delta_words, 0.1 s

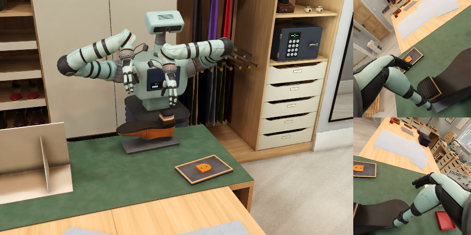R -170 492 1364, 27 96 1, -19 7 -98, 81, tips 13 -10 103, 18 89 104, 3 90 105. L -32 567 1408, -19 98 1, -45 -9 89, 81, tips 13 10 103, 18 -89 104, 3 -90 105. Base. Camera 785, 1 42 91, 100 -2 0

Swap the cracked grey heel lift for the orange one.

R right 0 tipaway 0t500500500m500500500 L left 7 down 17 near 1 tipnear 1 cw 4 tipright 9t500500500i500500500m500500500 B500500500
